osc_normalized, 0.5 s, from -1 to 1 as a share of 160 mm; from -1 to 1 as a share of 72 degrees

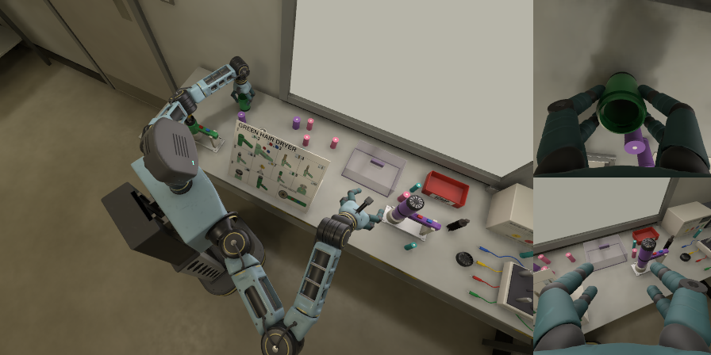R 460 -394 1171, 82 0 -58, 1 -100 0, 74, tips 19 -45 131, 19 45 131, -19 45 131, -19 -45 131. L 561 412 868, 0 0 -100, 50 -87 0, 39, tips 20 27 130, 19 -29 131, -19 -29 131, -19 28 131. Base. Camera 61 -414 1997, 25 33 -91, 77 -64 -2

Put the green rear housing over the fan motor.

[0.000, 0.000, 0.000, 0.000, 0.000, 0.000, -0.33, 0.000, 0.000, 0.000, 0.000, 0.000, 0.000, 0.000, 0.000, 0.000, 0.000, 0.000, 0.000, -0.239, -0.010, 0.446, 0.002, -0.001, 0.149, 0.56, 0.000, 0.000, 0.000, 0.000, 0.000, 0.000, 0.000, 0.000, 0.000, 0.000, 0.000, 0.000, 0.000, 0.000, 0.000]
